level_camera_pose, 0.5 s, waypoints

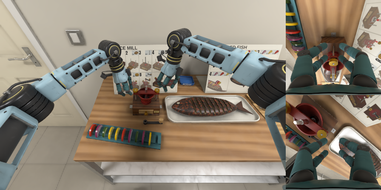R 118 382 431, -6 100 -2, 79 6 61, 28, tips 18 -22 131, 19 22 131, -19 22 131, -19 -22 131. L -80 415 431, 21 98 0, 0 0 100, 27, tips 18 22 131, 19 -22 131, -19 -22 131, -19 22 131. Base. Head 0 46. Camera 553, 0 72 69, 100 0 0
R529595358494600498579506561028t500500500i500500500m500500500r500500500 L480604358521598500500500600027t500500500i500500500m500500500r500500500 B500500500 E500500

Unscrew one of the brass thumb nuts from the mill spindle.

R532596358486599498582511444028r500501500 L480604358521598500500500600028r500499500
